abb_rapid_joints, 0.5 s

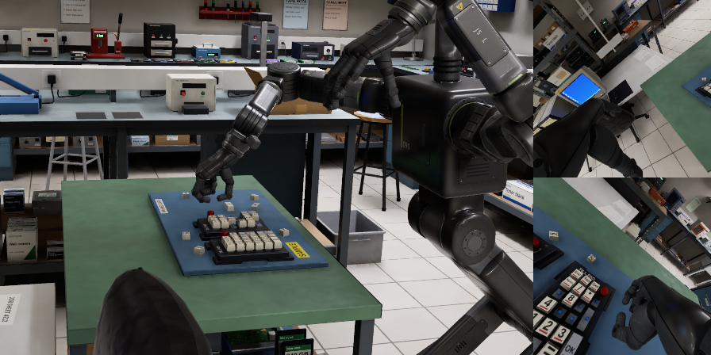R joints 100 42 -106 104 59 -64 73, 538 -162 58, -7 0 -100, 100 0 -7, 6, tips 18 32 105, 18 63 106, 6 43 72, -9 40 64, -21 39 57. L joints 124 71 -68 90 88 -105 18, 421 443 411, 0 0 -100, -100 0 0, 96, tips 15 12 123, 21 -106 124, 4 -106 125, -13 -107 122, -28 -104 102. Torso joints 252. Base. Camera 909 1575 589, -27 -93 -25, -96 27 4
T_ROB_R: MoveAbsJ [100.2,42.0,-106.4,104.3,59.0,-63.7,72.9], vmax, fine, tool0;
T_ROB_R: g_MoveTo 5.8;
T_ROB_R: Set_thumb [17.8,32.4,104.6];
T_ROB_R: Set_index [18.2,63.2,105.8];
T_ROB_R: Set_middle [6.2,43.1,71.6];
T_ROB_R: Set_ring [-9.4,40.5,63.6];
T_ROB_R: Set_little [-21.2,39.3,56.8];
T_ROB_L: MoveAbsJ [123.8,71.5,-67.8,90.4,87.6,-105.1,18.2], vmax, fine, tool0;
T_ROB_L: g_MoveTo 96.0;
T_ROB_L: Set_thumb [15.1,12.0,123.1];
T_ROB_L: Set_index [21.1,-105.7,124.2];
T_ROB_L: Set_middle [4.0,-106.2,125.3];
T_ROB_L: Set_ring [-12.5,-106.9,121.5];
T_ROB_L: Set_little [-28.1,-104.4,102.2];
Set_torso [251.7];
Set_base [0.0,0.0,0.0];

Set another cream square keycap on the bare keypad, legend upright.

T_ROB_R: MoveAbsJ [98.2,58.2,-107.5,97.9,62.1,-50.0,51.7], vmax, fine, tool0;
T_ROB_R: g_MoveTo 11.5;
T_ROB_R: Set_thumb [17.4,28.1,106.4];
T_ROB_R: Set_index [17.5,66.1,108.3];
T_ROB_R: Set_middle [6.1,43.2,74.1];
T_ROB_R: Set_ring [-9.5,40.5,66.1];
T_ROB_R: Set_little [-21.1,39.3,59.1];
T_ROB_L: MoveAbsJ [123.4,71.8,-68.0,90.6,87.7,-104.7,18.2], vmax, fine, tool0;
Set_torso [253.8];
Set_base [0.0,-0.2,0.0];
